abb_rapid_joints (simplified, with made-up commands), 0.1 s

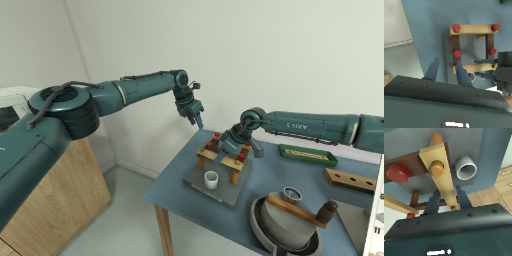R joints 104 31 -107 85 -72 56 -11, 562 -69 124, 21 38 -90, -87 49 0, 40. L joints 108 9 -104 47 115 -70 -9, 655 30 222, 28 -32 -91, -71 -70 3, 40. Torso joints 278. Base. Camera 121 7 475, 89 7 -45, 8 -100 0
T_ROB_R: MoveAbsJ [104.0,30.6,-107.3,85.4,-72.4,56.0,-10.5], v10, fine, tool0;
T_ROB_R: g_MoveTo 39.5;
T_ROB_L: MoveAbsJ [107.8,9.2,-103.8,47.3,115.4,-69.6,-9.0], v10, fine, tool0;
T_ROB_L: g_MoveTo 39.7;
Set_torso [277.6];
Set_base [0.0,0.0,0.0];

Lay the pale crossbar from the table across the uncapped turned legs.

T_ROB_R: MoveAbsJ [104.7,30.4,-108.3,85.4,-71.6,55.3,-10.8], v40, fine, tool0;
T_ROB_R: g_MoveTo 44.8;
T_ROB_L: MoveAbsJ [107.7,9.2,-103.8,47.2,115.5,-69.6,-9.0], v10, fine, tool0;
Set_base [0.0,0.1,0.0];
